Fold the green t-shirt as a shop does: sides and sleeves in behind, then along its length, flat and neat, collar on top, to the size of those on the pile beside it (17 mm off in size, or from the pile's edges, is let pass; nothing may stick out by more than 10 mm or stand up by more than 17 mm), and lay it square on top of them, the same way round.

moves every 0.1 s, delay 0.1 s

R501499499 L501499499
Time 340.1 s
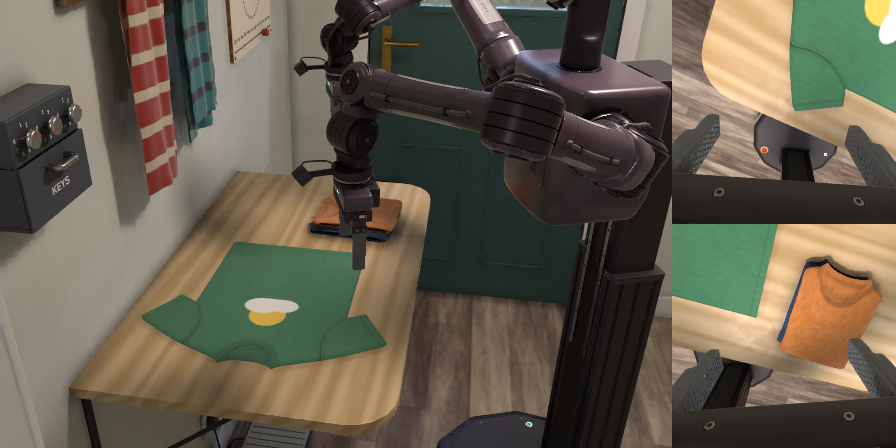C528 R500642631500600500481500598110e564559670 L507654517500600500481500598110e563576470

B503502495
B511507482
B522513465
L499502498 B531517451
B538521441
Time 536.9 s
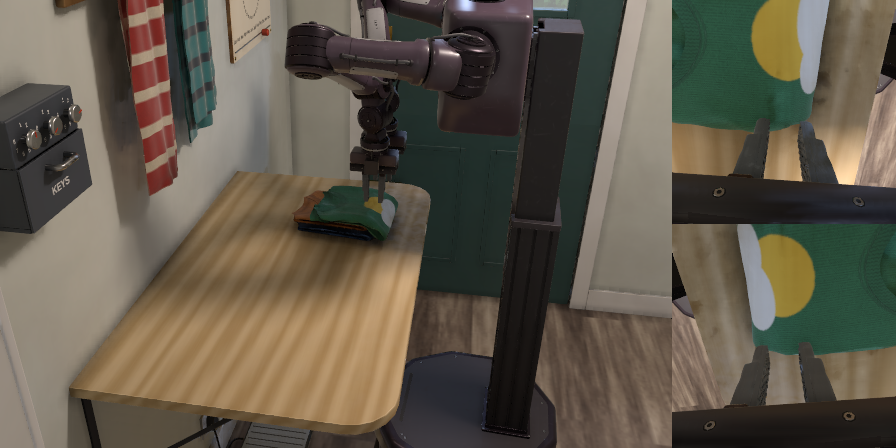C528 R526687670500600500402500522025e524582734 L519687637500600500598500478024e488581581

R486487507 L483487494
R491492505 L490492497
Re501495500
hold
L501500499
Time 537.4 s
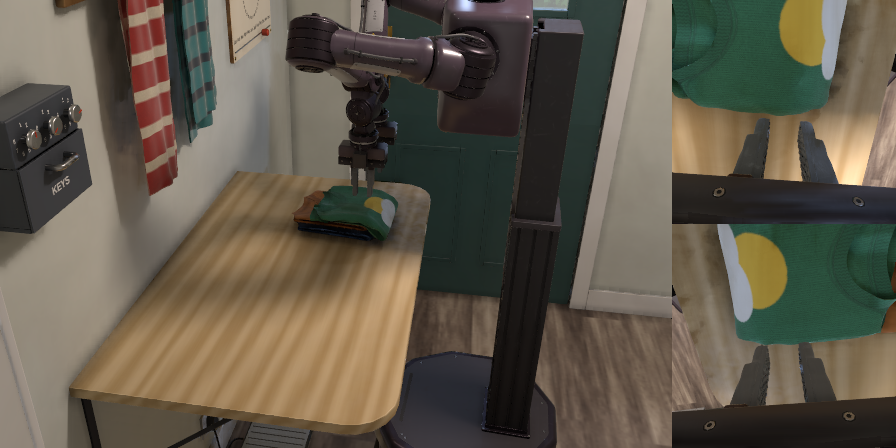C528 R522684672500600500402500522025e526579737 L514684636500600500598500478024e489577577

R500500500 L499501500
R490503503 L490504504
R480507506 L480507508
R476509507 L477508509
R477509506 L478509508
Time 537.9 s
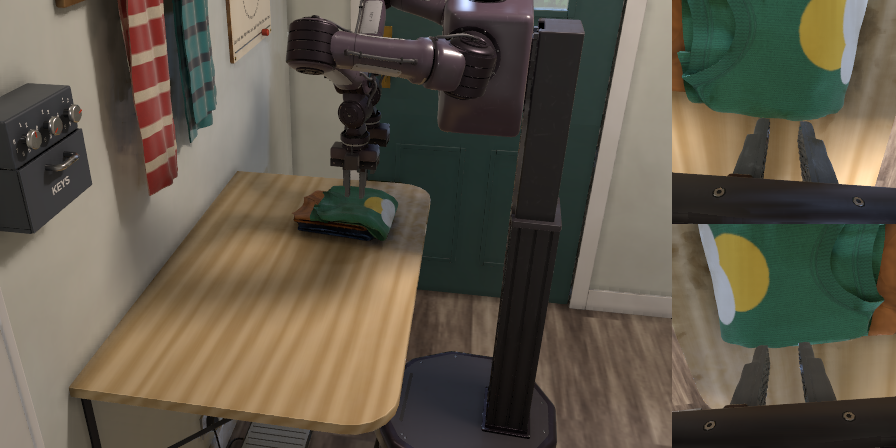C528 R514687674500600500402500522025e526580737 L506687638500600500598500478024e489579578

R480509505 L481509507
R483508504 L483508506
R485508504 L485508505e499503506
R487509503 L488509505e499503507
R490509502 L491509504
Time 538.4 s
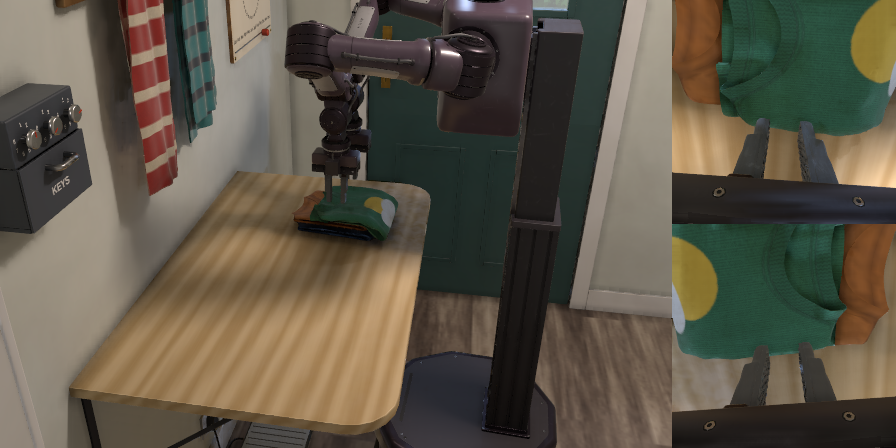C528 R504692677500600500402500522025e524583736 L497692642500600500598500478024e488582581

R493509502 L493509502
R495509501 L495509501
R497510500 L498510500
R499511500e497505496 L498510500
R499510500e497505496 L498510500
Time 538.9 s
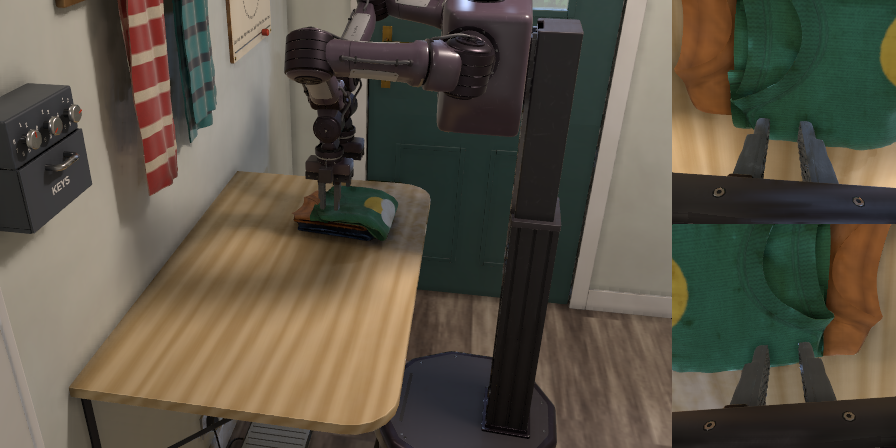C528 R501698677500600500402500522025e523586734 L493698642500600500598500478024e488585582

R499508500e498504498 L499509500
R500508500 L500508500
R501506500 L501506500
R501504500 L501504500
R501503500 L501503500
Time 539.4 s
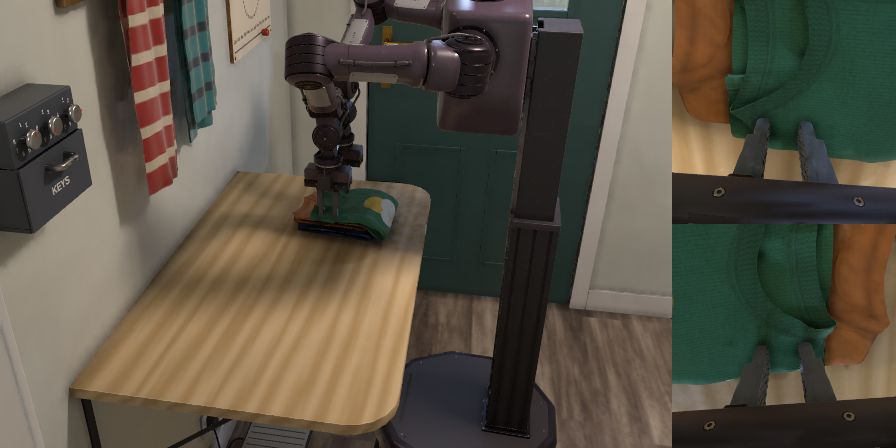C528 R501702677500600500402500522025e522588733 L493702643500600500598500478024e487588584

R501503500 L501502500
L501502500
R501502500 L501502500
hold
R501502500
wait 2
R500502500 L500501500
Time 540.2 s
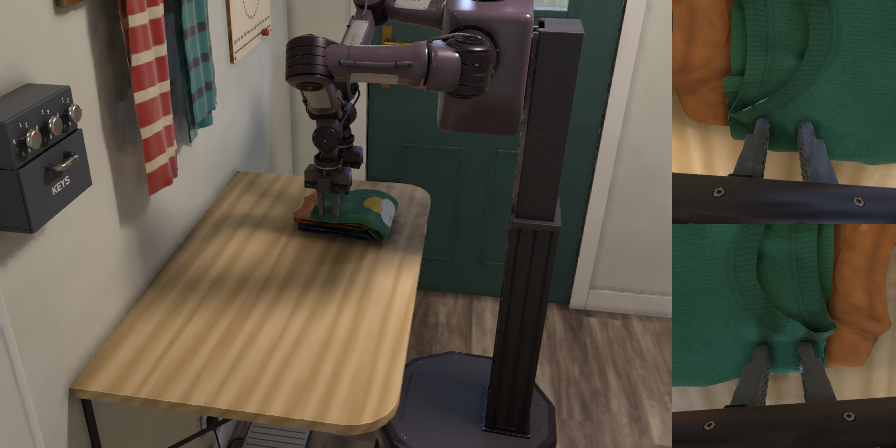C528 R500702677500600500402500522025e522589733 L493702643500600500598500478024e487588584

R499502501 L498501501
R498502502 L497501501
R497502502 L497501502
R496502502 L497501502
R496501502 L496501502
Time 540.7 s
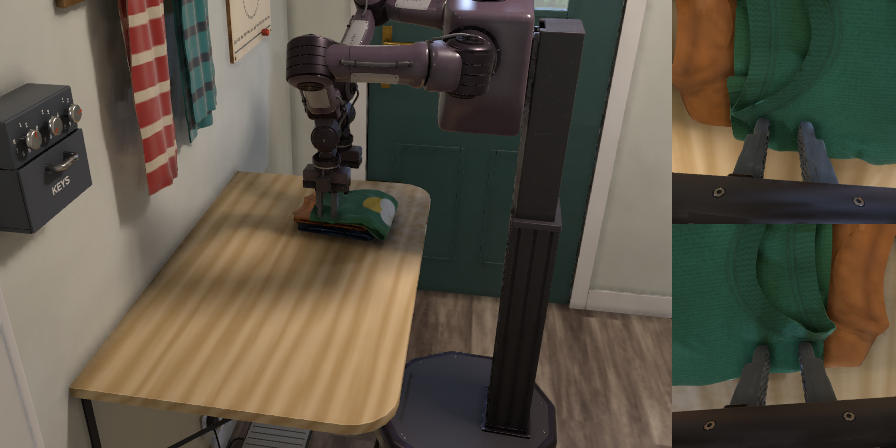C528 R500702678500600500402500522025e522589733 L492702643501600500598499478025e487588584

R496501502 L496501502
R496502503 L496501502
R497502502 L496501502
R497501502 L497501501
L498501501
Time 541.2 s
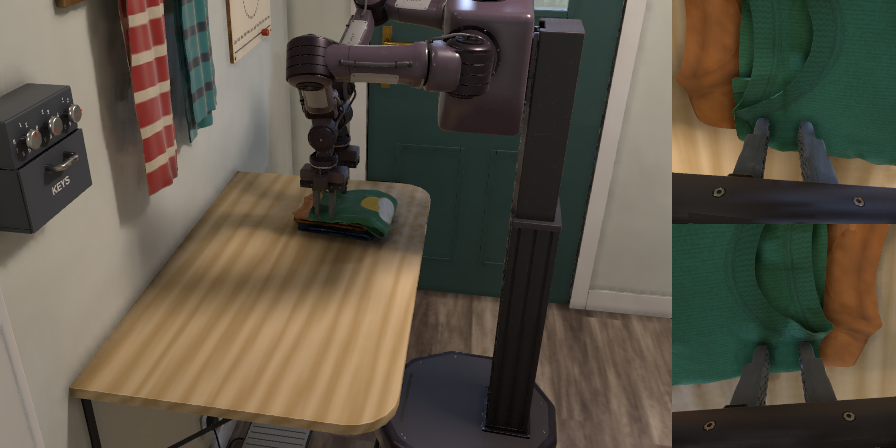C528 R498702678500600500402500522025e522589733 L490703644501600500597499478025e487589585

hold
hold
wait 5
L499501500
R498501502 L498501501
R497501503 L497501501
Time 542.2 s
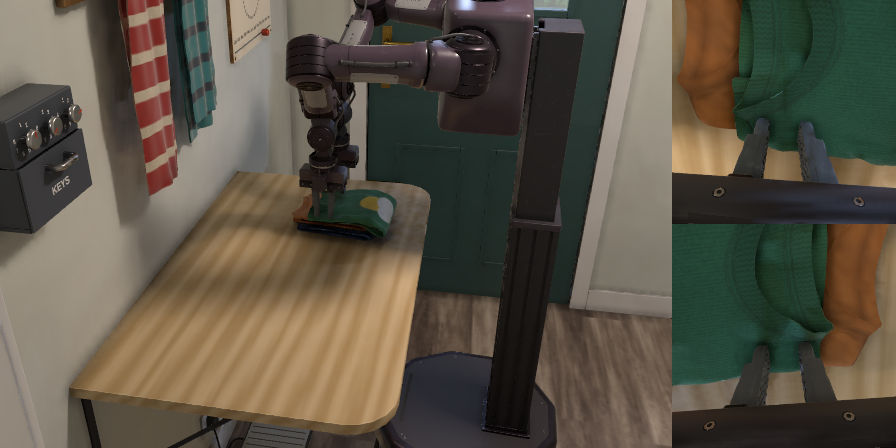C528 R498702679500600500402500522025e522589733 L490703644501600500598499478025e487589585

R496502503 L497501501
R496502502 L496501502
R496501502 L496501502
R496501503 L496501502
R497501503 L496501501
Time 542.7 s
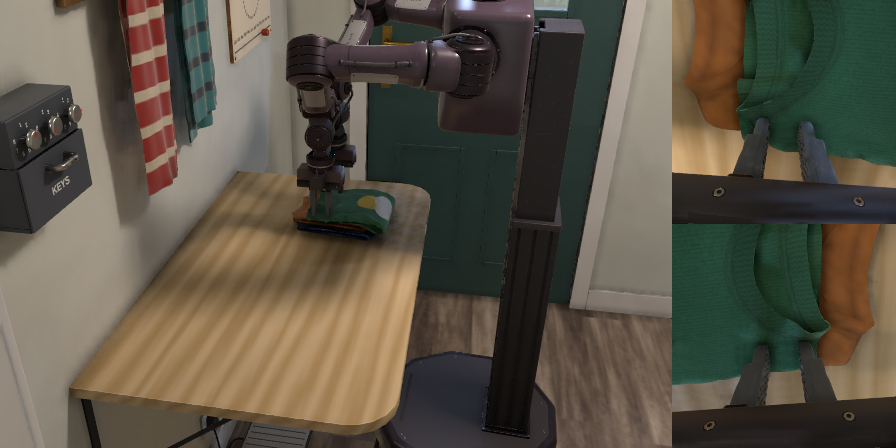C528 R496702679500600500402500522025e522589733 L488703645501600500598499478025e487589586

R497501502 L497501501
R497502502 L497501501
R497501502 L497501501
R498501502 L498502501
hold
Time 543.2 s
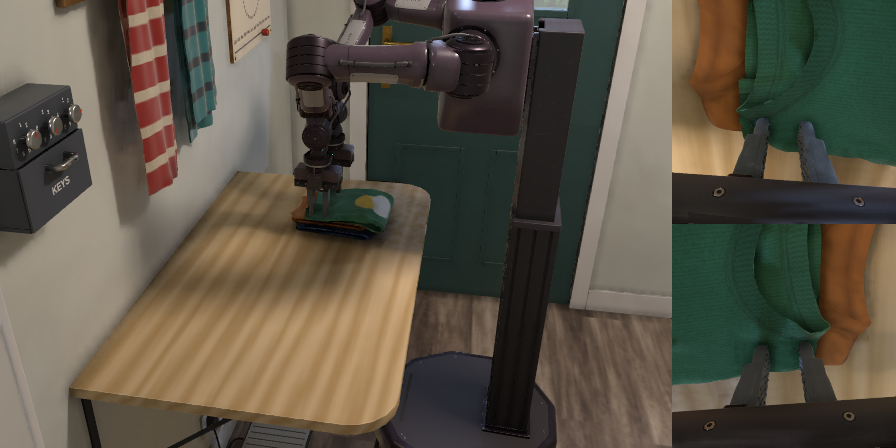C528 R494702680500600500402500522025e522589733 L486703646501600500598499478025e487589586

hold
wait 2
R500497501 L500497500
R501494501 L500493500
R501493500 L501493500
R501493500500500500506 L501494499500500500507
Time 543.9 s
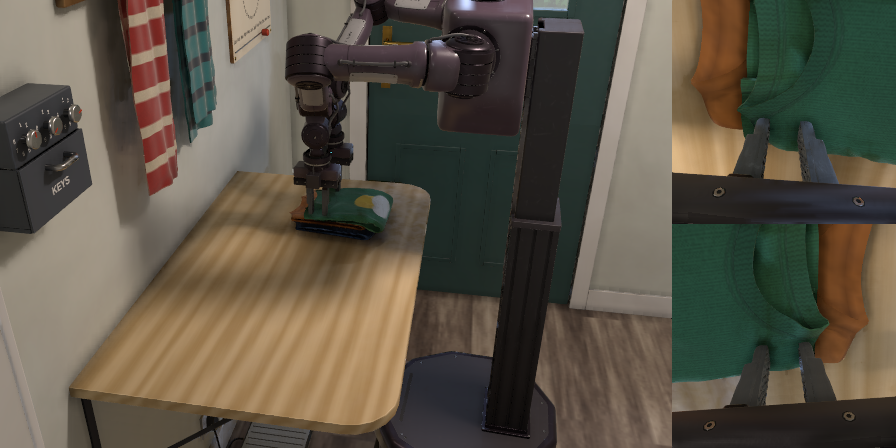C528 R494701680500600500402500522025e523588734 L486701646500600500598500478024e487588585

R500495500500500498500 L499495500500500499500
R498498500499500496512 L496497502499500497512
R495499500498500494500 L493498504498501494500
R494499501498501493518 L491499505498501493513
R495499501499501493500 L492499505499500493500e501501513
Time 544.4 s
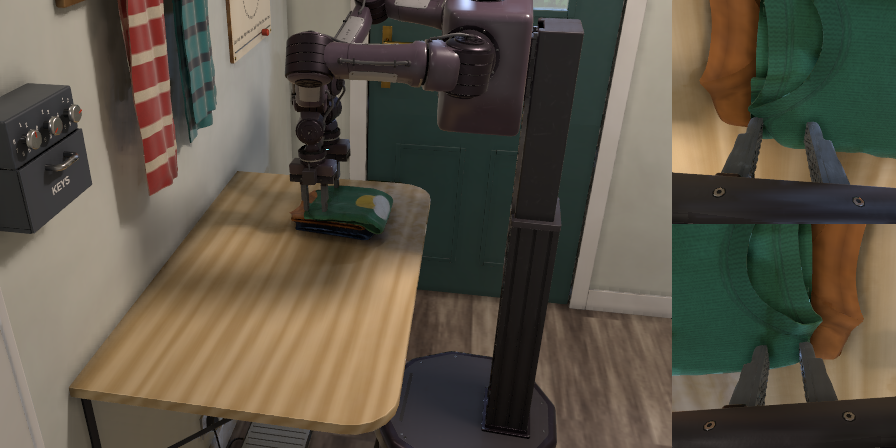C528 R492699681507600498403507522040e522588732 L483699647507600498597493477042e487588588

R497499500499500494500e495501492 L495499503499500494500
R499500499499500496500 L498499501499500497500
R501500500499500498500 L500501499499500498500
R502502500 L501502499
R501504500500500499500 L501504500500500499500
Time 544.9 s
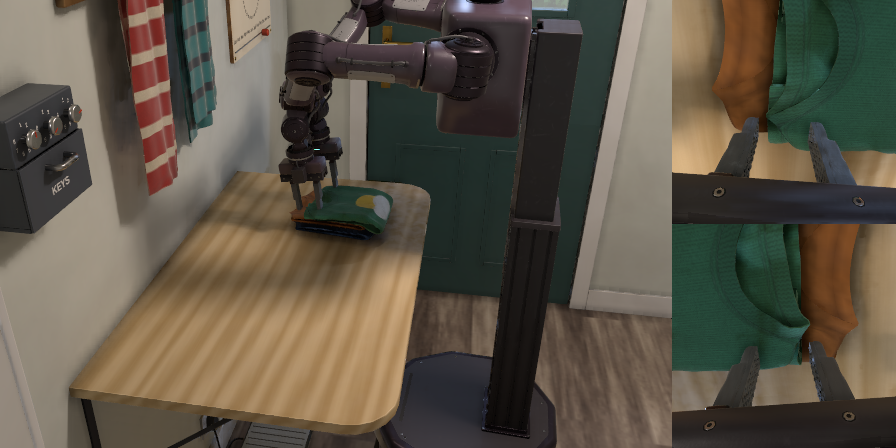C528 R491700681516599496404516523043e521588730 L481700648515599496596484477043e488588591

R501505500 L501505500500500499500
R501506500500500499500 L501506499500500499500
R501507500 L501507499500500499500
R501507499 L501507500
R501504499 L501504500
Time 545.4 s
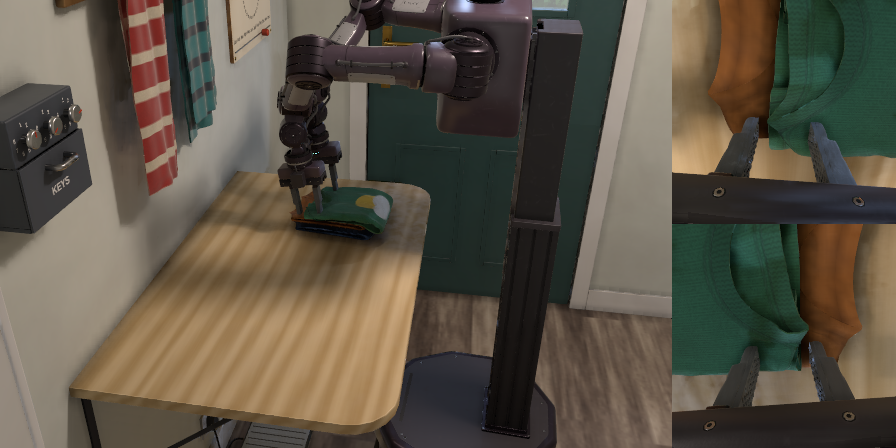C528 R491703681517598496404518523043e520591728 L481703648517598496596482477043e488591593

hold
R501501500
hold
hold
R501501500500500499500 L502500499499500499500
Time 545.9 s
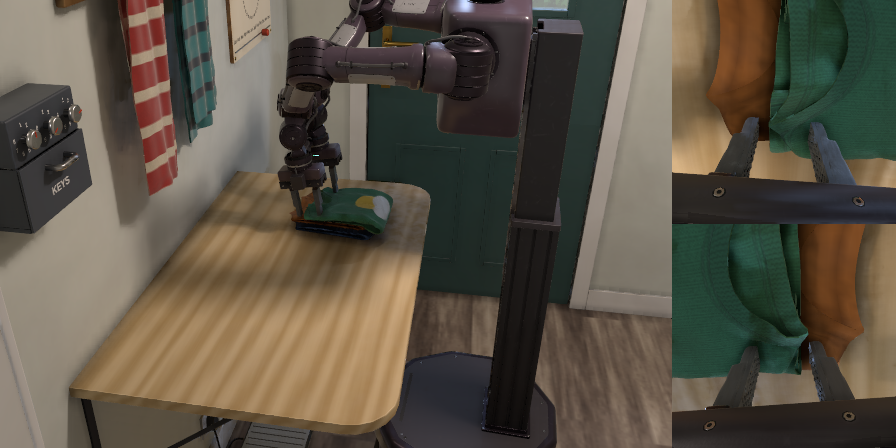C528 R491704681517598496404518522043e520591728 L481704648517598496596482477043e488591593

R501501500499500498496 L502501499499500498496
hold
hold
R502500499 L502500499
R503500499500500499500 L502500499500500499497
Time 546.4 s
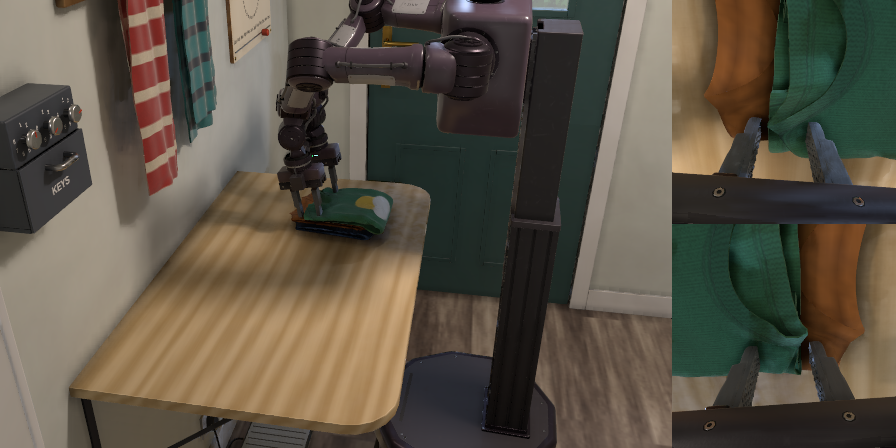C528 R491704681519598495405520522039e520592728 L481704648519598495595480477039e488592593

R503500499500500498497 L503500499500500498500
R503501499500500498500 L503500499499500498497
R503500499499500498497 L504500499499500497500
R504501499499500497500 L504500499499500497497
R504500499499500496497 L505500499499500496500
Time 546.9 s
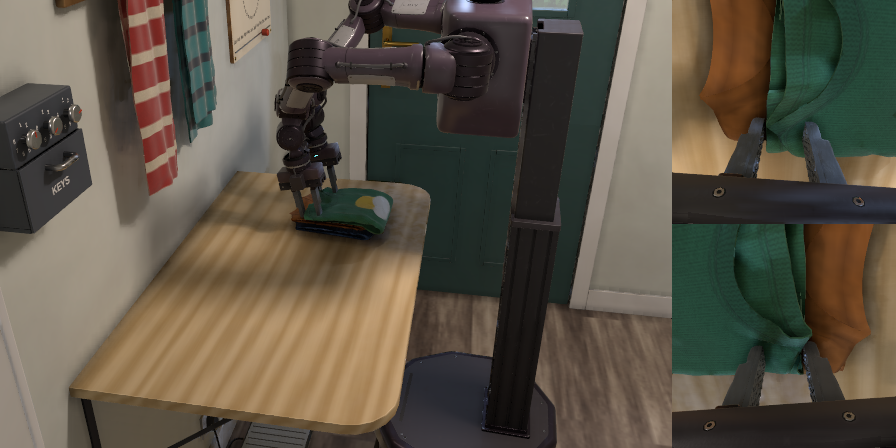C528 R492704681524597494406525522033e519592727 L482704648524597494594476478030e488592594

R504500499499500496500 L504500499499500496497
R504500499499500496497 L504500499499500496500
R505501499499500495500 L504500499499500495497
R505501499499500494497 L504500498498500494500
R505501499499500494500 L504500498498500494497
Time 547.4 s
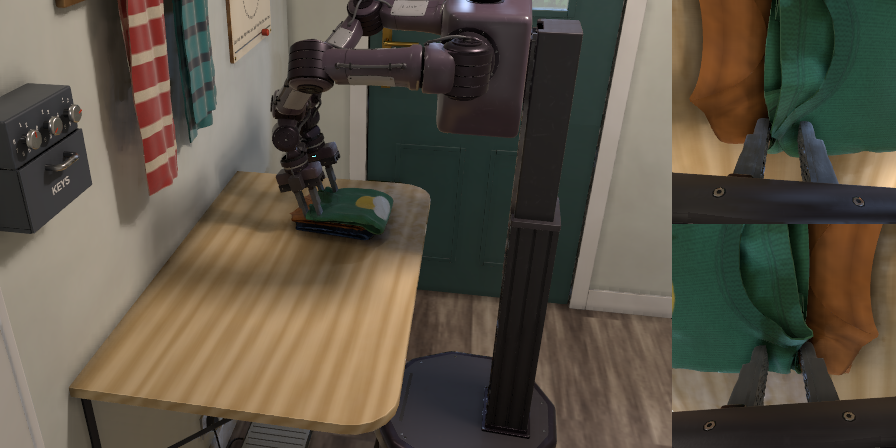C528 R493704680532595493408532521025e518593725 L483704647531595493592468478024e488593596

R503501499499500496497
L502500500500500499497e500511502
R502500500500500500497 L502500500500500499500e501514500
R503500499499500497500 L502500499499500496497e503510507
R504500499498500493497 L503500498498500494500e503508514
